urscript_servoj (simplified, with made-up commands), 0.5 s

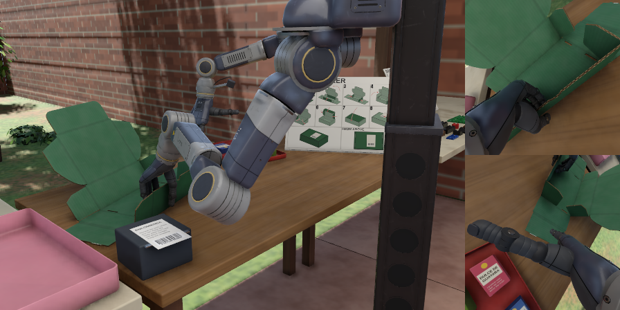R joints 50 92 -109 67 111 -68 -66, 523 -346 878, -9 -42 -90, 21 88 -43, 96, tips 123 4 33, 26 143 98, 4 153 102, -17 142 101, -38 122 87. L joints 34 38 -75 94 24 -79 38, 483 71 801, -18 -2 -98, -97 16 18, 13, tips 16 -32 123, 22 -60 124, 4 -59 123, -13 -58 122, -28 -59 109. Torso joints 563. Base. Camera -80 1062 1255, 34 -90 -28, -94 -34 -3
right: servoj([0.8796, 1.6142, -1.8968, 1.1660, 1.9317, -1.1924, -1.1461])
right: rq_move(0)
right: set_thumb([0.123, 0.004, 0.033])
right: set_index([0.026, 0.143, 0.098])
right: set_middle([0.004, 0.153, 0.102])
right: set_ring([-0.017, 0.142, 0.101])
right: set_little([-0.038, 0.122, 0.087])
left: servoj([0.5960, 0.6697, -1.3099, 1.6417, 0.4143, -1.3834, 0.6610])
left: rq_move(222)
left: set_thumb([0.016, -0.032, 0.123])
left: set_index([0.022, -0.060, 0.124])
left: set_middle([0.004, -0.059, 0.123])
left: set_ring([-0.013, -0.058, 0.122])
left: set_little([-0.028, -0.059, 0.109])
set_torso([0.563])
set_base([0.000, 0.000, 0.0000])

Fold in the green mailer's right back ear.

right: servoj([0.9545, 1.4198, -1.7441, 1.1175, 2.0986, -1.0900, -1.2328])
right: set_middle([0.004, 0.154, 0.101])
right: set_little([-0.038, 0.123, 0.086])
left: servoj([0.6577, 0.6669, -1.3197, 1.7864, 0.3767, -1.4076, 0.6488])
left: rq_move(94)
left: set_thumb([0.016, -0.009, 0.124])
left: set_index([0.021, -0.084, 0.125])
left: set_middle([0.004, -0.084, 0.125])
left: set_ring([-0.013, -0.086, 0.122])
left: set_little([-0.027, -0.088, 0.109])
set_torso([0.566])
set_base([0.000, 0.000, -0.0005])
